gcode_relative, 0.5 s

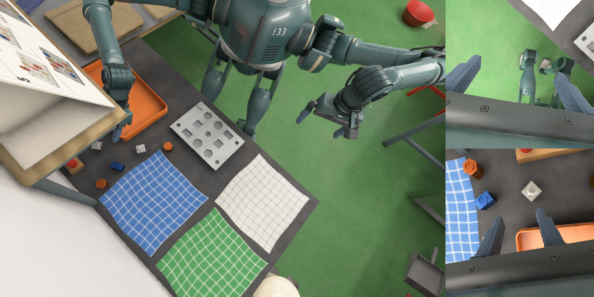R 563 -323 95, 43 -16 -89, -35 -94 0, 48. L 356 270 237, 0 0 -100, 0 -100 0, 110. Base. Camera 769 12 800, -39 2 -92, -33 93 16

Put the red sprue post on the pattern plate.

T1 G91 G1 X41.9 Y-38.4 Z-11.8 A-0.9 B-2.3 C-9.8 S40.0
